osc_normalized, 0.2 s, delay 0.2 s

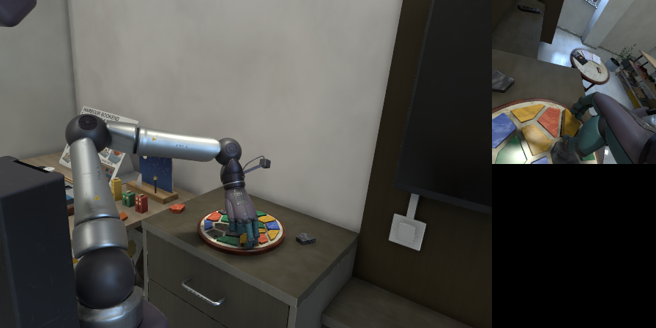R 433 -115 39, 14 3 -99, -63 -77 -11, 38, tips 15 21 124, 23 75 125, 7 72 124, -10 43 56, -22 42 51. Base. Camera -351 -512 548, 84 44 -32, 48 -87 6

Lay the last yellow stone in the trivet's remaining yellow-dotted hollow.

[0.000, 0.000, 0.000, 0.000, 0.000, 0.000, 0.53, -0.011, -0.001, 0.002, 0.000, 0.000, 0.000, -0.005, 0.006, 0.006, 0.000, 0.000, 0.000, 0.000, 0.000, 0.000, 0.000, 0.000, 0.000]
